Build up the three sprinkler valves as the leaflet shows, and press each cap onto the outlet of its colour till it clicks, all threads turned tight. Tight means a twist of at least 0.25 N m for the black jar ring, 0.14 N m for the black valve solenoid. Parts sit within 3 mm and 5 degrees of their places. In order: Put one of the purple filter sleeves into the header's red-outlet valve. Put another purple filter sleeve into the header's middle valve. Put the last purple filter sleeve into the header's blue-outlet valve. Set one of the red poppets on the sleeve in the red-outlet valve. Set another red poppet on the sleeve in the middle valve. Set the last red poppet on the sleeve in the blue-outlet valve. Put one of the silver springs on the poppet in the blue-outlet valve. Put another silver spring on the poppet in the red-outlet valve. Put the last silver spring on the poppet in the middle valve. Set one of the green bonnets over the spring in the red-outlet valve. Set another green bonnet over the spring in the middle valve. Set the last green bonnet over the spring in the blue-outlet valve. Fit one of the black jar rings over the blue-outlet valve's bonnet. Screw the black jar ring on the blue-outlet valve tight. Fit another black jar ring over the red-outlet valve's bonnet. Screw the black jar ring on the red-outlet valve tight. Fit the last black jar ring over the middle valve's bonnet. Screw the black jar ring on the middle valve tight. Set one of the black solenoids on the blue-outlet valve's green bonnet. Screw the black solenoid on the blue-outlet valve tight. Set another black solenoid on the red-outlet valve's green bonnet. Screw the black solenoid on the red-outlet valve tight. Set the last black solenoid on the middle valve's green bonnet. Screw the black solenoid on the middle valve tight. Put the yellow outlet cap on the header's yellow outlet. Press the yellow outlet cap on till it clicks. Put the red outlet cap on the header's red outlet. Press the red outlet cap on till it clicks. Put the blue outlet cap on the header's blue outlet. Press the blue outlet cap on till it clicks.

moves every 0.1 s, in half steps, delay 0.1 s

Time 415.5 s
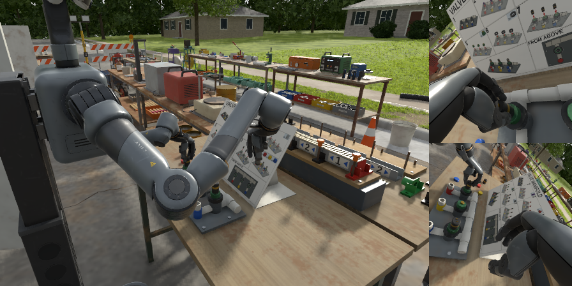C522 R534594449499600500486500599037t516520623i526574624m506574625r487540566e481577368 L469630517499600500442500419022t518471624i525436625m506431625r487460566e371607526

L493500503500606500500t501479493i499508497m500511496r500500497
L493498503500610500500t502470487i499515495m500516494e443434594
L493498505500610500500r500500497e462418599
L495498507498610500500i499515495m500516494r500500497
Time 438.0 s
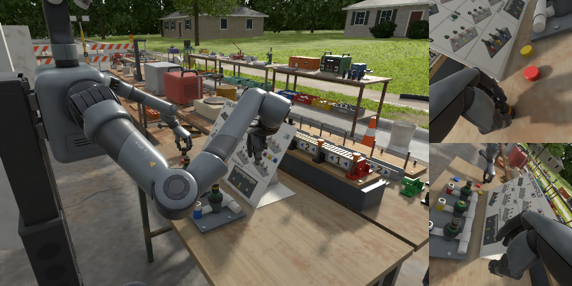C522 R534594449499600500486500599037t516520623i526574624m506574625r487540566e481577368 L453656598500600500405500532021t517473623i525435624m506436624r487460566e371555569

Lt502479494i499509498m500510496
L500486498t502479493i499510497m500512495r500500497
L502464498r500500497
L511444484502494502500e485450509
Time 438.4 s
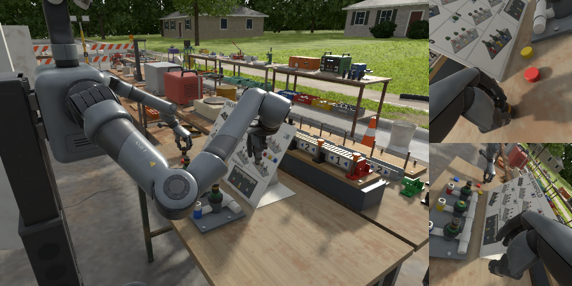C522 R534594450499600500486500599037t516520623i526574624m506574625r487540566e481577368 L453652598500600500405500532020t517472623i525435624m506436625r487460562e370553570

L525434459500486502500t502477493i499511497r500500497e485436509
L535442440500482500500t503474491i499512496m500514494e497436507
L540462433500480500500t503471489i499514495m500515493r500499497e509444504
Re500500500 L543474435500480500500t504470488i499515495m500516493e519456503
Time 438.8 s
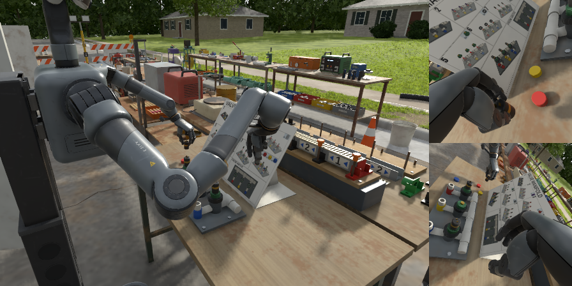C522 R534594449500600500486500599037t516520623i526574624m506574625r487540566e481577368 L460640587499600501402499520019t517471623i525436624m506436625r487460559e369539571

L537484440500480500500e518472501
L532488443500480500500r500499499e500500502
Re500500500 L528488444498482500500e488528500
Re500502502 L529488439500480500500e485542499
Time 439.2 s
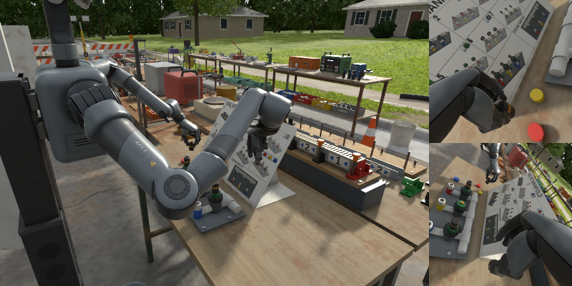C522 R534594449499600500486500599037t516520623i526574624m506574625r487540566e481577368 L468637573499600500400499506019t517471623i525436624m506436625r487458557e370539571

L536484424500472498500r500499499
L540480411502464498500
L539480403502462498500
L536480401500462498500
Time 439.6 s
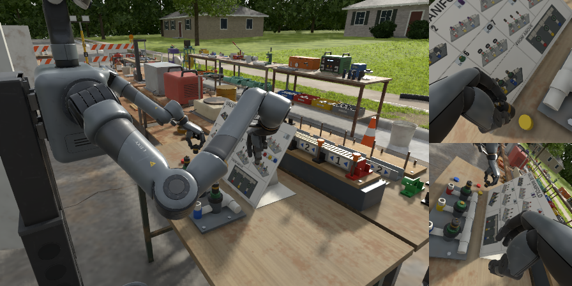C522 R534594449499600500486500599037t516520623i526574624m506574625r487540566e481577368 L476633554499600500402499482019t517471623i525436624m506436625r486457556e371551570

L532480402500462498500e551546488
L526480401500462500500
L521482398500464500500
L519482397500464500500
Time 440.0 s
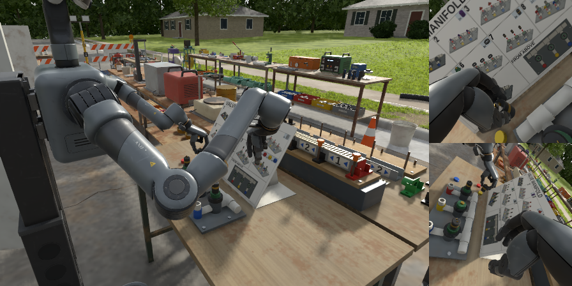C522 R534594449500600500486500599037t516520623i526574624m506574625r487540566e481577368 L482629532500600500411500455019t517471623i525436624m506436625r486457556e384562567

L515482395500464502500e584546460
L511482396500466502500e588542451
L506484395502468500500e589532444
L503484400502468500500e586524441
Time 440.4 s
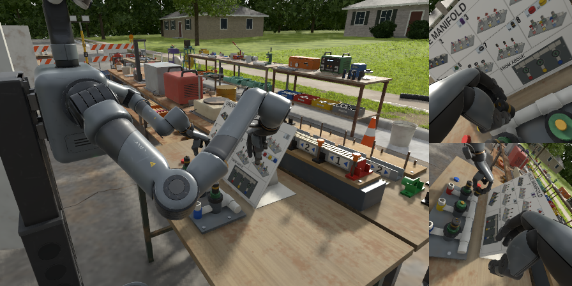C522 R534594449499600500486500599037t516520623i526574624m506574625r487540566e481577368 L485625508500600500426500433019t517471623i525436624m506436625r486457556e402571556

L501486410500472502500e572526437
L498494427500474502500e553528439
L497508452500478500500
L497518474500484500500
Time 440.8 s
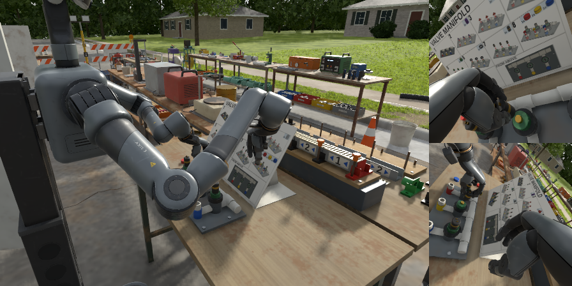C522 R534594449500600500486500599037t516520623i526574624m506574625r487540566e481577368 L485624492499600501441500419019t517471623i525436624m506436625r486457556e415577543

L498512490500492500500
L500504500
hold
hold
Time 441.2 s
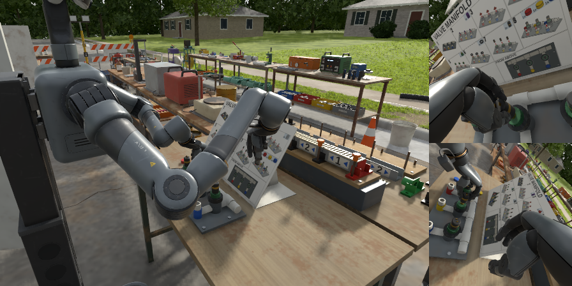C522 R534594449499600500486500599037t516520623i526574624m506574625r487540566e481577368 L485626491499600501444500417019t517471623i525436624m506436625r486457556e415578541

Le495512495
Le478544480
L500500500e464568462
Le458572451
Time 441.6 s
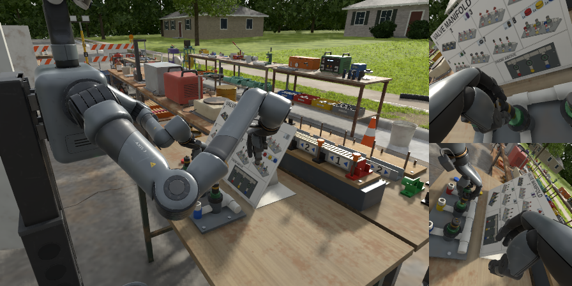C522 R534594449499600500486500599037t516520623i526574624m506574625r487540566e481577368 L485626491499600501444500417019t517471623i525436624m506436625r486457556e411586537

Le459568443
Le460562438
L498502502e461554434
Le462548428
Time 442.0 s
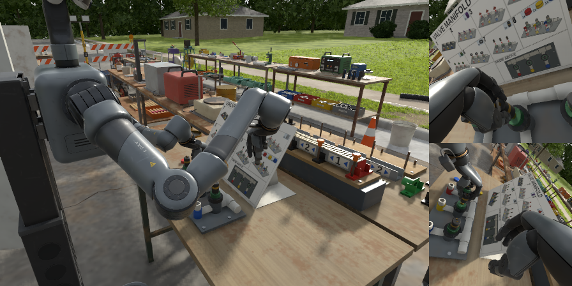C522 R534594449499600500486500599037t516520623i526574624m506574625r487540566e481577368 L485626491499600501444500417019t517471623i525436624m506436625r486457556e402600524

Le465542423
L500500500500498500500e468534419
L500500500e475522435
Le486510470
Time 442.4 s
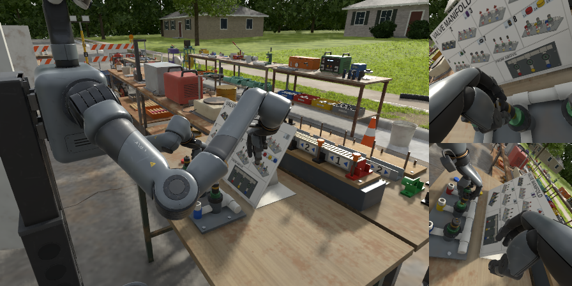C522 R534594449499600500486500599037t516520623i526574624m506574625r487540566e481577368 L485626491499600500444500417019t517471623i525436624m506436625r486457556e395608507

hold
hold
L496508501502502498500
L494514499
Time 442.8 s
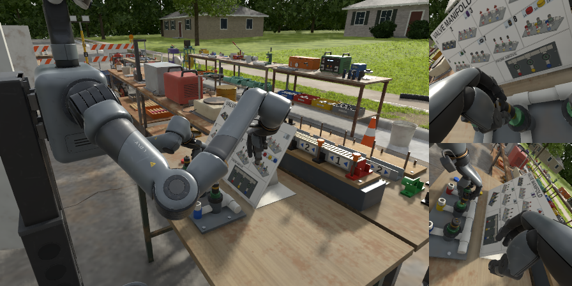C522 R534594449499600500486500599037t516520623i526574624m506574625r487540566e481577368 L485627491500600501444501417019t517471623i525436624m506436625r486457556e394608507

L494514499
L498510500
L500510500
L500508500
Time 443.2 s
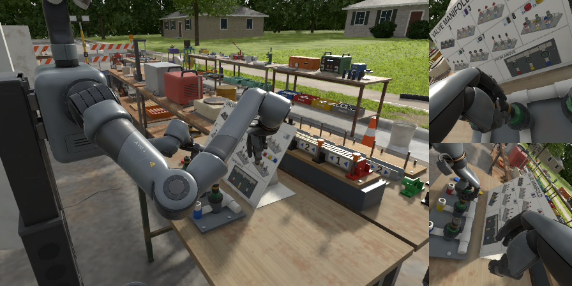C522 R534594449499600500486500599037t516520623i526574624m506574625r487540566e481577368 L484629491500600501444501417019t517471623i525436624m506436625r486457556e393609507

L500504500
L500504500
hold
L500504500500500500500
L500504500500504500500
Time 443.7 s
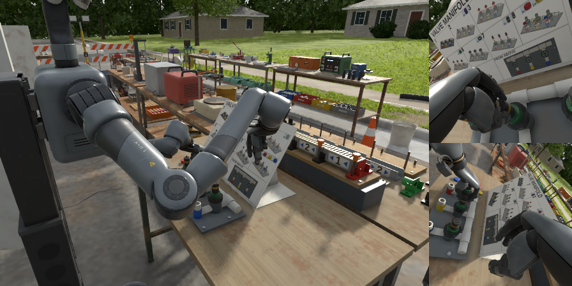C522 R534594449500600500486500599037t516520623i526574624m506574625r487540566e481577368 L484630491500600501444501417019t517471623i525436624m506436625r486457556e392609507

L500504500500524500500
L498502502500548500500
L498502502500576500500e466488586
L498502502500598502500
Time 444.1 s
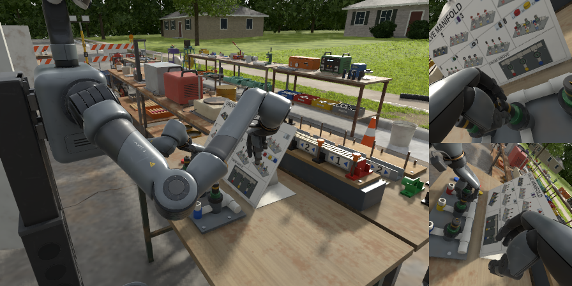C522 R534594449499600500486500599037t516520623i526574624m506574625r487540566e481577368 L484630491501600502425502434019t517471623i525436624m506436625r486457556e387608518

L499502504500608502500e466464608
L499502504498608502500
L499500504498608502500
L499500504500608500500
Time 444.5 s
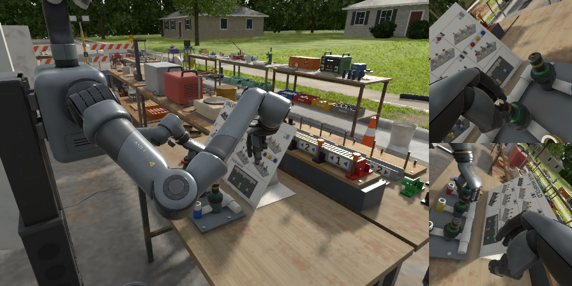C522 R534594449500600500486500599037t516520623i526574624m506574625r487540566e481577368 L484630491500600501400500509019t518471623i525435624m506436624r486457556e383598540

L499500504500610500500
L499500506500610502500
L499500506500608502500t503472489i499516494m500516492
L501500506498608502500e578446512
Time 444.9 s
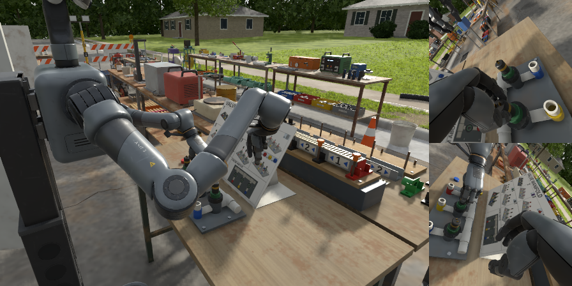C522 R534594449500600500486500599037t516520623i526574624m506574625r487540566e481577368 L484630492500600501438499579019t518471623i525435624m506436625r486457556e393582553

L501498506500608502500
L501498506500608502500
L503498506500608502500
L503498506500606502500e590460450
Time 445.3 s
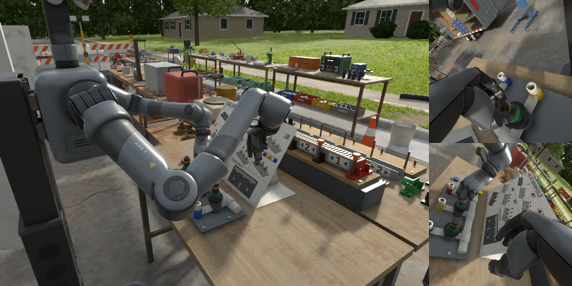C522 R534594449500600500486500599037t516520623i526574624m506574625r487540566e481578368 L484630492500600500515500599019t519471623i525435624m506436624r486457556e413574547

L503498506500586500500
L503496506502562500500
L503496506502534500500
Lt501472489
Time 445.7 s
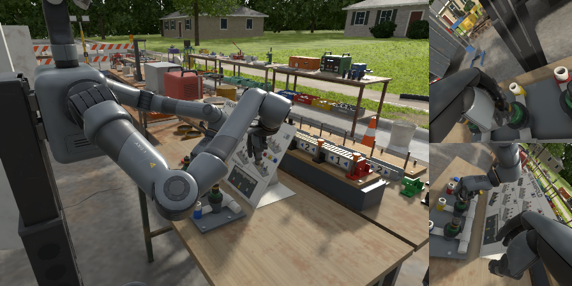C522 R534594449500600500486500599037t516520623i526574624m506574625r487540566e481578368 L484630492500600500566500575019t519471623i525435624m506436624r486457556e423569540

hold
hold
Lt501479493i499512496m500513495
Lt501493498i500504499m500505498
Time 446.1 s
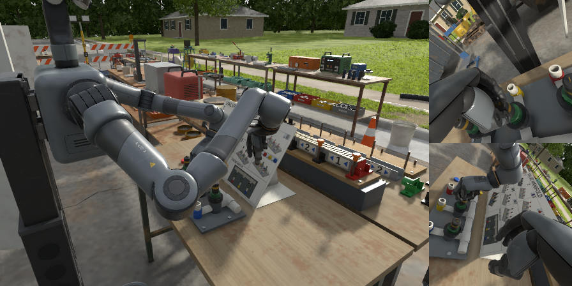C522 R534594449500600500486500599037t516520623i526574624m506574625r487540566e481578368 L484630493499600500567500574019t518471623i525435624m506436625r486457556e424569540

Lt500501500i500499500m500499500
L503498506502498500500t500501500i500499500
Lt500502500i500499500m500499500
L501498504500496500500t500503500i500499500m500499499
L499498504500478500500t500507500i500496500m500496499r500501502e485500517
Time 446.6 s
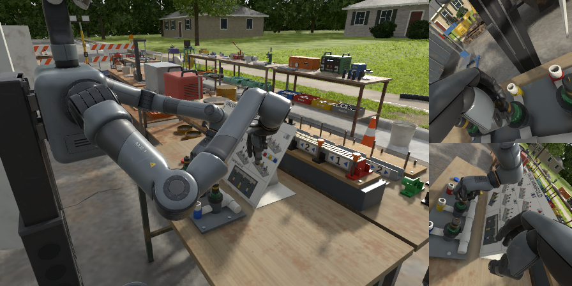C522 R534594449500600500486500599037t516520623i526574624m506574625r487540566e481578368 L485630493499600501566500575024t518472623i526431625m506432625r486457556e423569540

L498500502500456500500t500508500i501493500m500493499r500501505
L496500501500428498500t499506500i501492499m500493499r500502506
L494498499500404498500i500496500m500497500r500502506
L494498499500394498500i500501500r500501505
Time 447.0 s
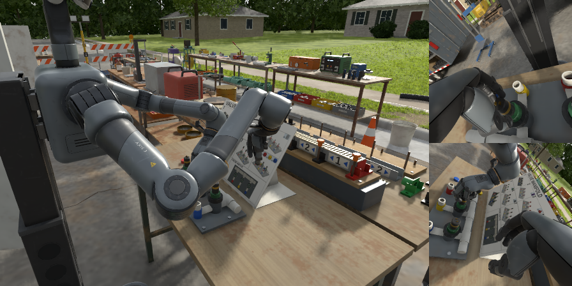C522 R534594449499600500486500599037t516520623i526574624m506574625r487540566e481577368 L484630493500600501529499596039t517480623i526424624m506425624r487459562e412573549

L495498497500392498500r500500504
L497498494500392498500m500501500
L499498494500392498500i500501500
L501498494500394498500
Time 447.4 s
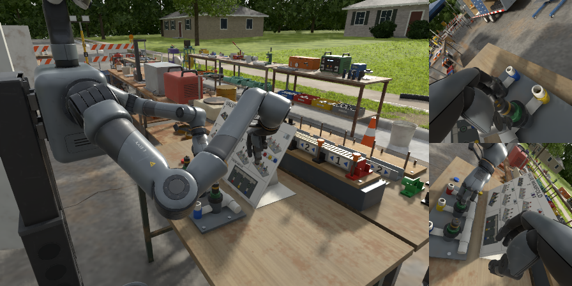C522 R534594450499600500486500599037t516520623i526574624m506574625r487540566e481577368 L484630493499600502450498586039t517481623i526426625m506426624r487460566e394579555

L501500494500394498500
L501500494499392496500
L503498495499392496500
L504498497500392498500
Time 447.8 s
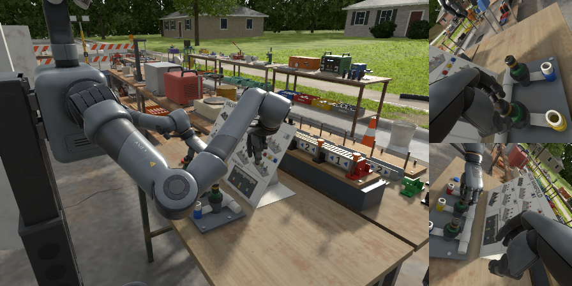C522 R534594449499600500486500599037t516520623i526574624m506574625r487540566e481577368 L484630491499600500403499524038t517481623i526426625m506426624r487460566e386594544

L504500499502390500500
L506500499502390500500
L504500497502396500500
L502500498502414502500
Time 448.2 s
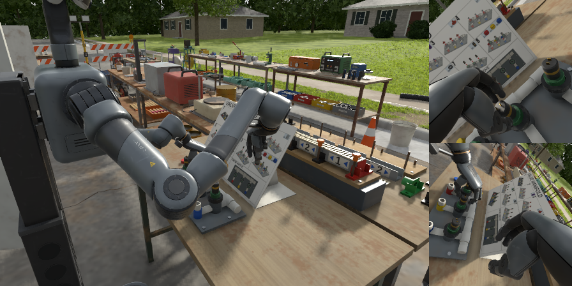C522 R534594449499600500486500599037t516520623i526574624m506574625r487540566e481577368 L485629491500600499416499445038t517481623i526426625m506426624r487460566e392605523

L500498498502438502500
L500498498502468502500
L500500500
hold
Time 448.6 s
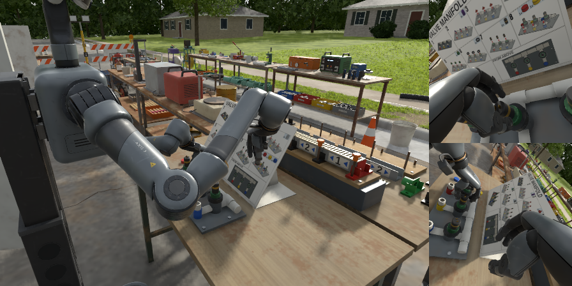C522 R534594449499600500486500599037t516520623i526574624m506574625r487540566e481577368 L485629491499600500443500418038t517481623i526426625m506426624r487460566e396606514

L498500500500500500500
Lt500498500i500502500m500502500
Lt500496500i500505500m500504500
L498500498500498500500m500504500
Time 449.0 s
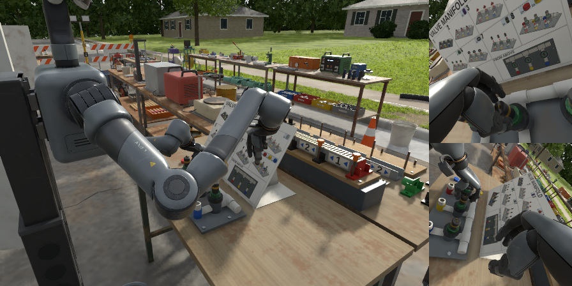C522 R534594449499600500486500599037t516520623i526574624m506574625r487540566e481577368 L485629491499600501443500418038t517480623i526426625m506426624r487460566e396606514

L496500501t500496500i500505500m500504500
L496500501500500500500t500497500i500505500m500504500
Lt500497500i500505500m500504500
L500500500500502500500t500497500i500505500m500504500
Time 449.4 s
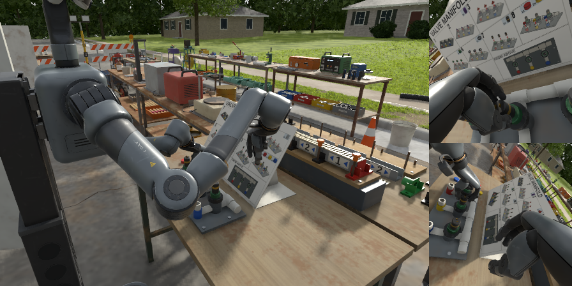C522 R534594449499600500486500599037t516520623i526574624m506574625r487540566e481577368 L484629491499600500444500417027t517476623i525433625m506432624r487460566e396606514

Lt500497500i500499500m500504500
L500500498500506500500t500496500i500499500m500499500e500498512
L500500498500524500500t500496499i500504499m500502499e493496528
L502500500500546500500t501486496i499510498m500508497r500500498
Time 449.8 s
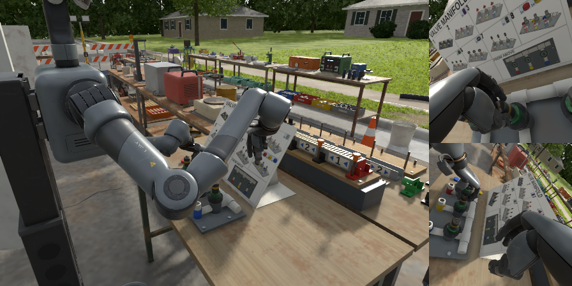C522 R534594449499600500486500599037t516520623i526574624m506574625r487540566e481578368 L484629491499600501440500420023t517473623i525433625m506433625r487460566e395606517

L500500502500574500500t501484495i499511497m500510496r500500497
L496498501500596500500t502481494i499510497m500510496e457472594
L494498501500606500500t502478493i499510497m500511496r500500497
L494498503498608500500t502475491i499512496m500512495r500500497
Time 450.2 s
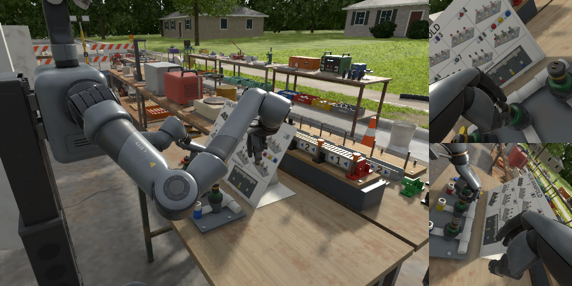C522 R534594449499600500486500599037t516520623i526574624m506574625r487540566e481577368 L484630491499600501405499469019t517472623i525437624m506435624r487460564e387600535

L495498505498608500500t502473489i499514495m500514494
L495498505500608500500t502472489i499515495m500515494r500500497
L497498507500608500500
L498500509498608502500r500499497
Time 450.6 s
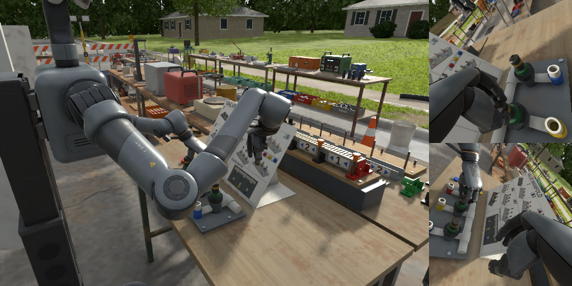C522 R534594449499600500486500599037t516520623i526574624m506574625r487540566e481577368 L483630491500600502413499549018t517470623i525437624m506434624r487459560e388585552

L500500508498608502500
L502500510498608502500
L504498509500608502500r500499499
L505498507500608502500
